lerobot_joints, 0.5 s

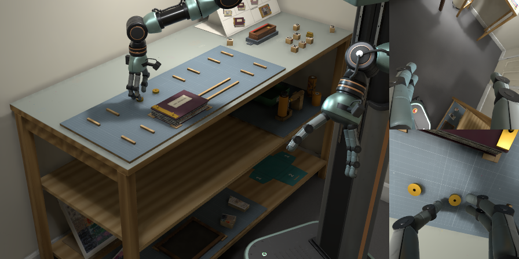R joints 26 22 42 21 -72 -61, 504 -452 45, 0 1 -100, 72 70 0, 40, tips 0 -29 145, 12 28 146, -12 28 146. L joints -40 70 138 7 -70 -143, 379 409 282, 55 31 -77, 80 -44 40, 126, tips 0 75 145, 12 -74 147, -12 -74 147. Torso joints 930. Base. Camera 1074 1240 1008, -36 -77 -53, -91 41 1
{"right_j1.pos": 26.3, "right_j2.pos": 22.1, "right_j3.pos": 42.2, "right_j4.pos": 21.1, "right_j5.pos": -71.5, "right_j6.pos": -61.3, "right_grip.pos": 32, "right_thumb_x.pos": 0.0, "right_thumb_y.pos": -29.2, "right_thumb_z.pos": 145.0, "right_index_x.pos": 11.5, "right_index_y.pos": 27.7, "right_index_z.pos": 146.3, "right_middle_x.pos": -11.5, "right_middle_y.pos": 27.6, "right_middle_z.pos": 146.4, "left_j1.pos": -40.2, "left_j2.pos": 70.4, "left_j3.pos": 138.3, "left_j4.pos": 7.0, "left_j5.pos": -70.2, "left_j6.pos": -143.2, "left_grip.pos": 100, "left_thumb_x.pos": 0.0, "left_thumb_y.pos": 75.1, "left_thumb_z.pos": 145.4, "left_index_x.pos": 11.5, "left_index_y.pos": -74.1, "left_index_z.pos": 146.5, "left_middle_x.pos": -11.5, "left_middle_y.pos": -74.1, "left_middle_z.pos": 146.5, "t1.pos": 930.4, "forward.pos": 0.0, "left.pos": 0.0, "turn_left.pos": 0.0}

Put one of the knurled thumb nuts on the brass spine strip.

{"right_j1.pos": 30.0, "right_j2.pos": 21.1, "right_j3.pos": 32.8, "right_j4.pos": 20.2, "right_j5.pos": -66.0, "right_j6.pos": -62.5, "right_grip.pos": 32, "right_thumb_x.pos": 0.0, "right_thumb_y.pos": -29.5, "right_thumb_z.pos": 145.1, "right_index_x.pos": 11.5, "right_index_y.pos": 28.0, "right_index_z.pos": 146.3, "right_middle_x.pos": -11.5, "right_middle_y.pos": 28.2, "right_middle_z.pos": 146.5, "left_j1.pos": -40.2, "left_j2.pos": 70.4, "left_j3.pos": 138.4, "left_j4.pos": 7.0, "left_j5.pos": -70.3, "left_j6.pos": -143.1, "left_grip.pos": 100, "left_thumb_x.pos": 0.0, "left_thumb_y.pos": 75.2, "left_thumb_z.pos": 145.4, "left_index_x.pos": 11.5, "left_index_y.pos": -74.1, "left_index_z.pos": 146.5, "left_middle_x.pos": -11.5, "left_middle_y.pos": -74.1, "left_middle_z.pos": 146.5, "t1.pos": 930.4, "forward.pos": 0.0, "left.pos": 0.1, "turn_left.pos": 0.0}
